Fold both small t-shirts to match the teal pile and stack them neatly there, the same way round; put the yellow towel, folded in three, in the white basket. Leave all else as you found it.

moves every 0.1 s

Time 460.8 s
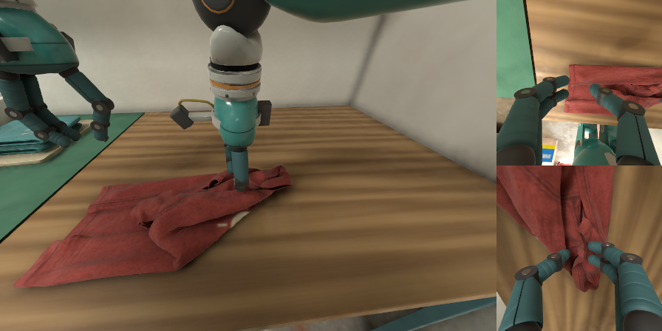C537 R496549307498599512486488598026t500478646i512521647m488521647e566480271 L434529310500600500599500514030t500524645i512477647m488477646e373454269 E514537

R500511500
R500508499
R500506500
hold
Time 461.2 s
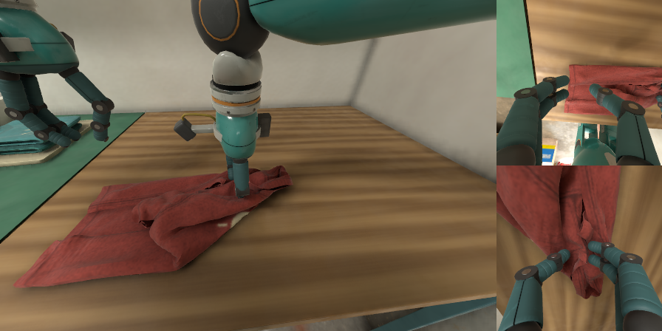C537 R496552307498599512486488598026t500478646i512521647m488521647e565483271 L434529310500600500599500514030t500524645i512477647m488477646e373454269 E514537

R500501500
hold
R500500500
hold
Rt500503500i500497500m500497500
R500500501t500505500i500494500m500494500
R500500502t500505500
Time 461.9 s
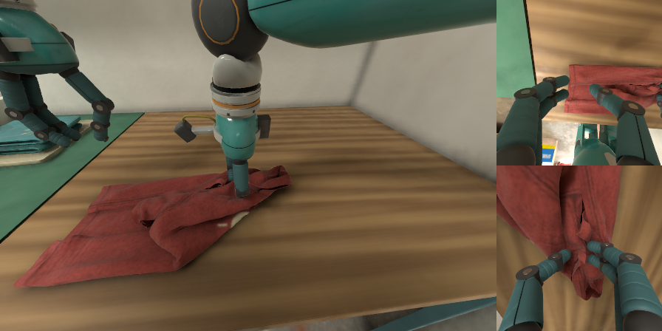C537 R496553307498599512486488598022t500480646i512519647m488519647e565483271 L434529310500600500599500514030t500524645i512477647m488477646e373454269 E514537

R499500503t500505500i500494500m500494500
R499500503t500505500i500494500m500494500
R499500503t500505500i500494500m500494500
R500500503t500505500i500494500m500494500
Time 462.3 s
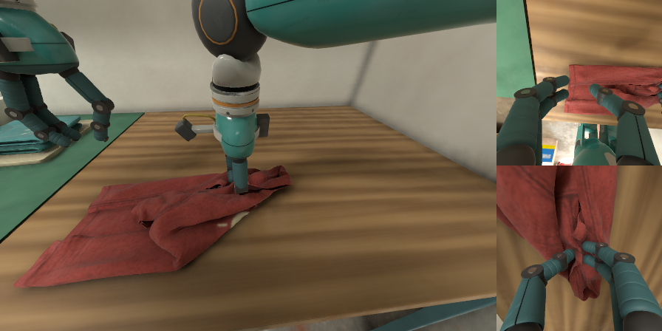C537 R496553308498599512486488598009t500486646i512512647m488512647e564483271 L434529310500600500599500514030t500524645i512477647m488477646e373454269 E514537

R500500503t500505500i500494500m500494500
R500500502t500505500i500494499m500494499
R499500502t500505500i500493499m500494499
R499500503t500505500i500494500m500494500
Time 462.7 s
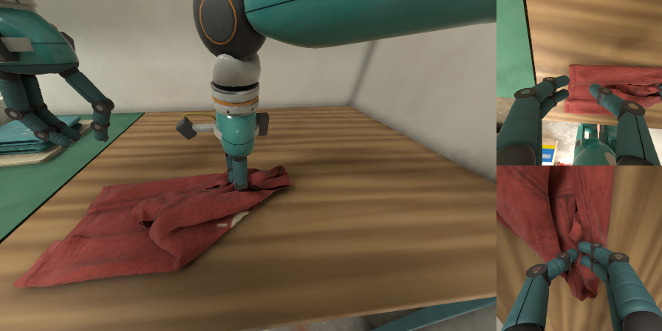C537 R496553309498599512486488598000t500491646i512506647m488506647e564483271 L434529310500600500599500514030t500524645i512477647m488477646e373454269 E514537

Rt500506500i500495500
Rt500505499i500495499m500494499
Rt500512495i500491496m500491496
Rt500523488i500482491m500482491
Rt500531481i500475486m500475486
Rt500530481m500476486
hold
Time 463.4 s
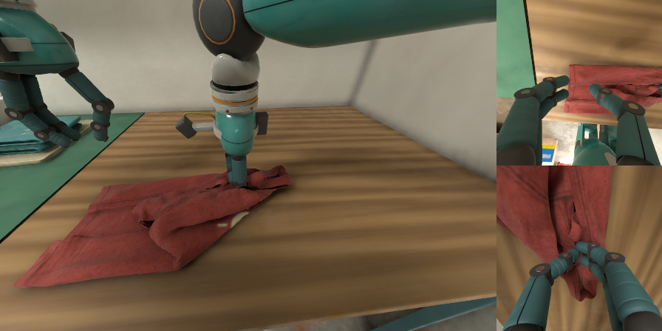C537 R496553310498599512486488598000t500493647i512503647m488504648e563483271 L434529310500600500599500514030t500524645i512477647m488477646e373454269 E514537

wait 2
R501498500499499500500
R502496499499498500500
R503494498498496499500
R504492497497495499500
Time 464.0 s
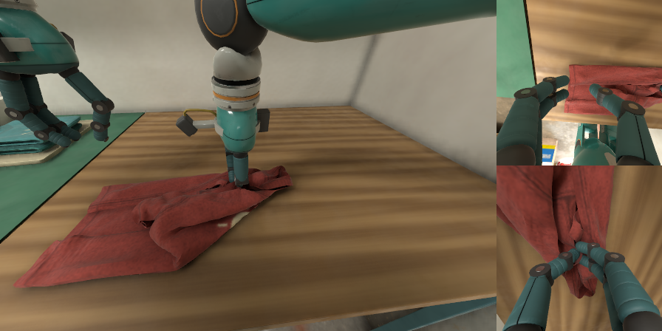C537 R496551309498599510482489598000t500493647i512503647m488504648e564482271 L434529310500600500599500514030t500524645i512477647m488477646e373454269 E514537

R505490497497494499500
R506489496497493499500
R506488496496493499500
R505488496496493499500
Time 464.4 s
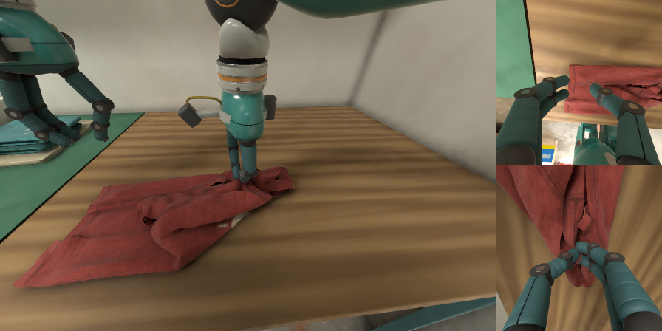C537 R499547307499600505473494596000t500493647i512503647m488504648e566479271 L434529310500600500599500514030t500524645i512477647m488477646e373454269 E514537

R504489497496493499500
R504492497497494499500
R503494498497496499500
R503495498498497499500
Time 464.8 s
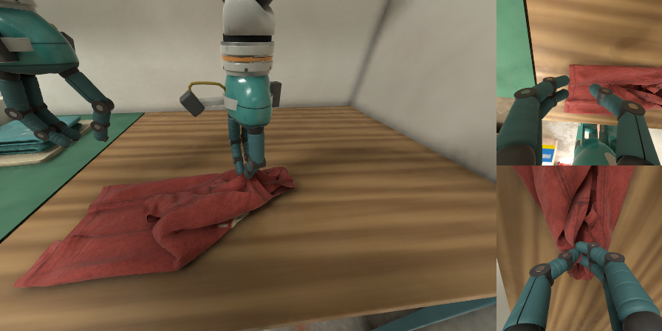C537 R501543306500600501465499594000t500493647i512503647m488504648e567477272 L434529310500600500599500514030t500524645i512477647m488477646e373454269 E514537

hold
hold
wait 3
R502499499500498500500
R504497496500495500500
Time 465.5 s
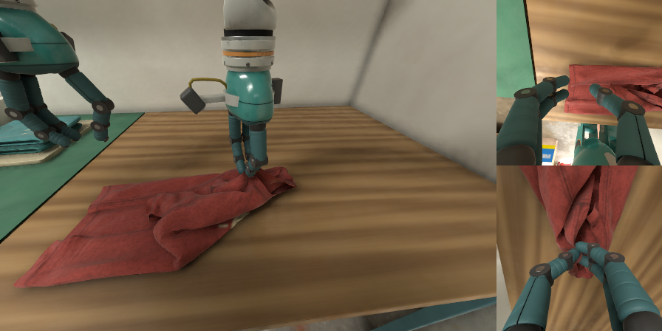C537 R501542306500600500462500593000t500493647i512503647m488504648e567477272 L434529310500600500599500514030t500524645i512477647m488477646e373454269 E514537

R507496494500492500500
R509496492500490500500
R511495490500487500500
R513495489500485500500e517493497
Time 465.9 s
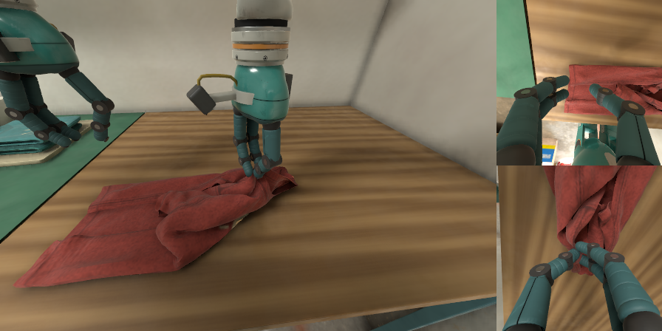C537 R505540302500600500449500586000t500493646i512502647m488504648e572475271 L434529310500600500599500514030t500524645i512477647m488477646e373454269 E514537

R514496489499484500500e517493496
R514497489499484500500
R513499489499484500500
R513501489500484500500i500478487
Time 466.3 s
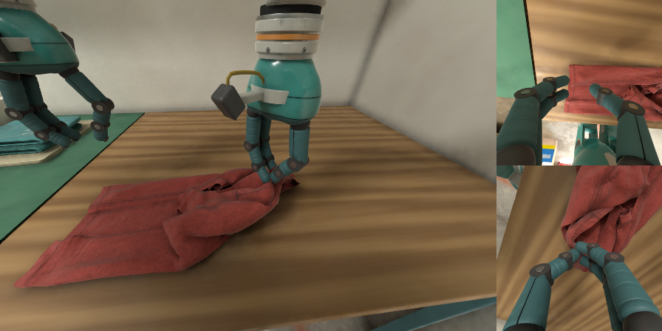C537 R511539297500600500430500571000t500493646i512502647m488504648e579473269 L434529310500600500599500514030t500524645i512477647m488477646e373454269 E514537

R513502488500484500500
R514503488500484500500
R514504488499484500500
R513505489499484500500
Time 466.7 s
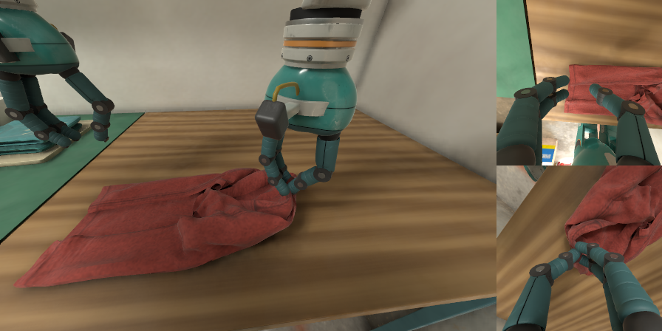C537 R516540292500600500415500553000t500493646i512502647m488504648e586473266 L434529310500600500599500514030t500524645i512477647m488477646e373454269 E514537

R513506490500484500500
R513508492500484500500
R514508494500485500500
R514509496500485500500
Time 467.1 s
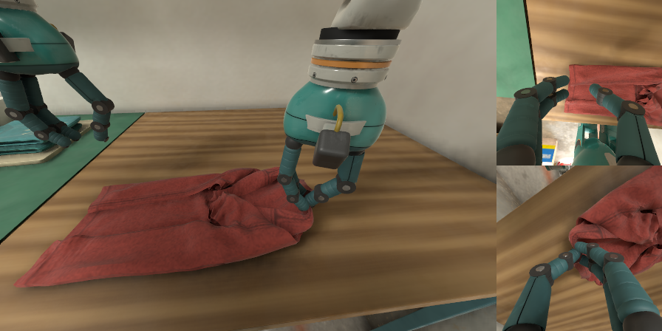C537 R522543289500600500405500532000t500493646i512501647m488504648e592474263 L434529310500600500599500514030t500524645i512477647m488477646e373454269 E514537

R514511497500485500500
R515513498500486500500
R513512499500488500500
R512511499500490500500
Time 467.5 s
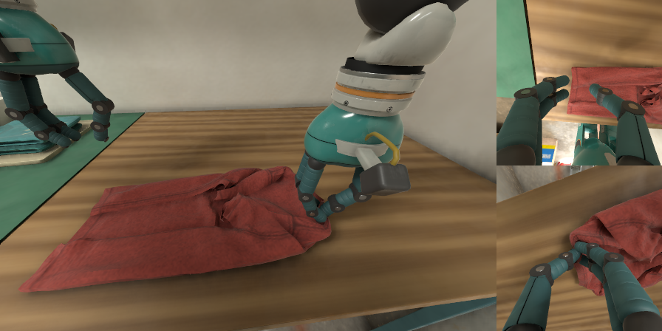C537 R528548288500600500401500511000t500493646i512501647m488504648e596476260 L434529310500600500599500514030t500524645i512477647m488477646e373454269 E514537

R509510500500492500500
R506507501500494500500
R503503501
R501501500
